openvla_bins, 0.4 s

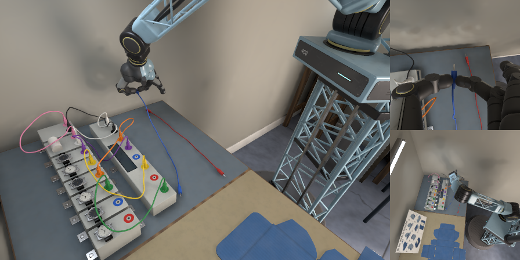R -231 -156 911, -23 42 88, 87 -32 38, 4, tips 0 -17 159, 30 98 175, 0 11 161, -30 98 175. Base. Camera 612, 9 -79 -61

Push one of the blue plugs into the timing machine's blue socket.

192 87 129 105 156 112 0 128 129 128 128 130 127 128 126 126 128 131 127 128 128 128
